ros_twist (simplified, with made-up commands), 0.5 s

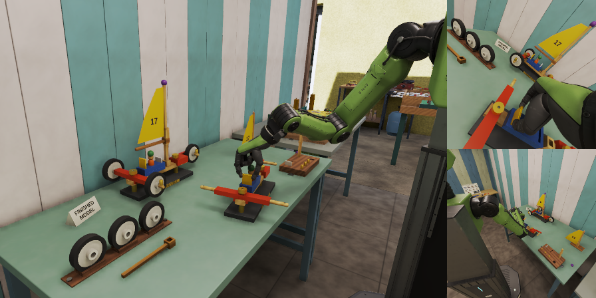R 468 -392 128, 0 0 -100, 58 -82 0, 15, tips 16 25 124, 15 66 125, 6 45 62, -10 43 55. Base. Camera 1012 298 493, -52 -80 -31, -84 54 3

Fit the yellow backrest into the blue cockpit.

twist: {linear: {x: 0.000, y: 0.000, z: 0.001}, angular: {x: 0.00, y: 0.00, z: 0.00}}
gripper: {position: 0.021}
thumb: {thumb_x: -0.005, thumb_y: -0.045, thumb_z: 0.010}
index: {index_x: -0.006, index_y: 0.045, index_z: 0.011}
middle: {middle_x: 0.000, middle_y: 0.000, middle_z: 0.000}
ring: {ring_x: 0.000, ring_y: 0.000, ring_z: 0.000}
cmd_vel: {linear: {x: 0.000, y: 0.000}, angular: {z: 0.000}}
